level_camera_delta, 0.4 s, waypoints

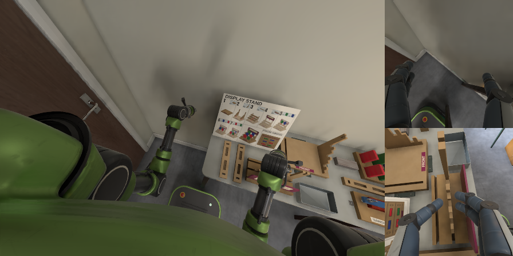R 445 661 153, 55 82 -18, -32 0 -95, 22, tips 0 -20 145, 12 19 147, -12 19 147. L -49 698 543, -17 82 54, 95 0 30, 126, tips 0 75 145, 12 -74 147, -12 -74 147. Base. Camera 808, 0 86 52, 100 0 0

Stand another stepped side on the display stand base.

R529544491500500500499t500500500i500500500m500499500 B500500500
